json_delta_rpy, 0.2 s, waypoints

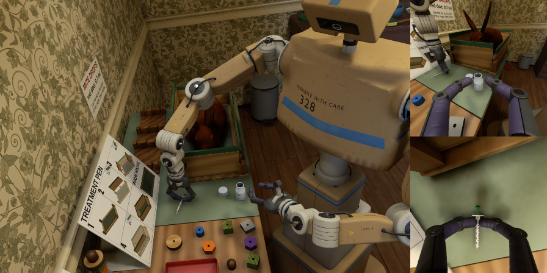R 465 -346 -3, 0 0 -100, -56 83 0, 2, tips 0 -11 129, 0 8 130. L 304 -93 140, -14 -96 -26, -99 14 0, 24, tips 0 20 146, 0 -20 146. Base. Camera 850 468 984, -44 -66 -61, -78 62 -12

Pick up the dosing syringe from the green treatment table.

{"right": {"position": {"x": 0.1, "y": 0.2, "z": 3.0}, "grip": 0.00, "thumb": {"thumb_x": 0.0, "thumb_y": 2.8, "thumb_z": -1.1}, "index": {"index_x": 0.0, "index_y": -2.9, "index_z": -2.1}}, "left": {"position": {"x": 0.2, "y": -0.5, "z": 4.1}, "thumb": {"thumb_x": 0.0, "thumb_y": 1.0, "thumb_z": 0.4}, "index": {"index_x": 0.0, "index_y": -0.4, "index_z": 0.1}}}
